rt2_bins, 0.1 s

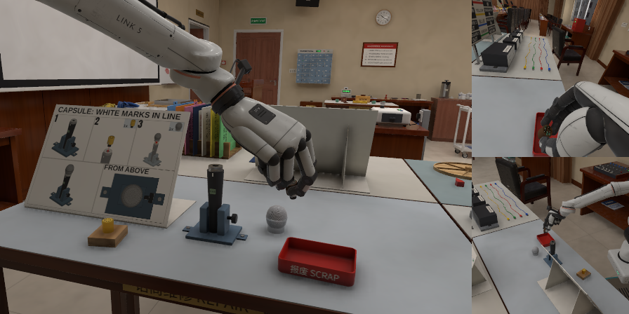R 632 -173 157, 42 -1 -91, -3 -100 0, 14, tips 20 47 176, 34 85 178, 8 80 176, -15 61 79, -31 59 72. Camera 39 -477 364, 78 58 -23, 60 -80 3

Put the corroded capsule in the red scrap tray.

0 129 115 117 129 120 123 254 128 128 128 128 128 128 128 128 128 128 128 128 128 128 128
